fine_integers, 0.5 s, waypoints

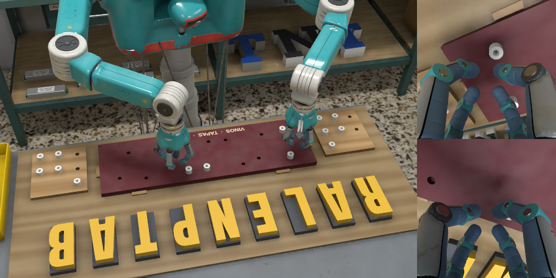R 546 -135 80, 0 -1 -100, 46 89 -1, 22, tips 0 -17 122, 17 0 122, 0 18 123, -18 0 123. L 566 209 80, 0 1 -100, 30 -95 -1, 26, tips 0 19 123, 20 0 123, 0 -20 123, -19 0 123. Base. Camera 1440 -298 1115, -66 19 -73, 28 96 0
54555,-13536,8049,7479,30486,-137,2194,0,-1735,12180,1704,0,12199,0,1799,12255,-1788,0,12262,56625,20927,8024,-30921,-4736,17,2576,0,1933,12283,1981,0,12280,0,-1982,12257,-1909,0,12265,0,0,0

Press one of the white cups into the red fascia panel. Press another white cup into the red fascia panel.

51371,-33284,8148,7615,30542,-108,2585,0,-1953,12308,1913,0,12310,0,1879,12288,-1992,0,12285,49176,33878,8248,-30991,-4753,85,2640,0,1949,12261,1949,0,12290,0,-1953,12311,-1967,0,12288,4,0,-1
